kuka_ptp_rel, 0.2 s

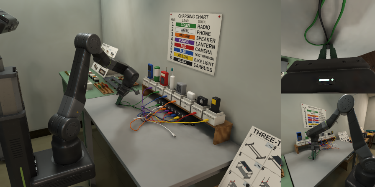R joints -28 33 82 26 73 -114, 452 246 21, -29 33 -90, -75 -66 0, 11. Torso joints 279. Base. Camera -68 -1038 610, 44 82 -36, 88 -47 1

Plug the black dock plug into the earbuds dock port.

PTP_REL {A1 2.11, A2 -6.07, A3 7.94, A4 1.55, A5 -4.61, A6 5.10}
GRIP(0.0)
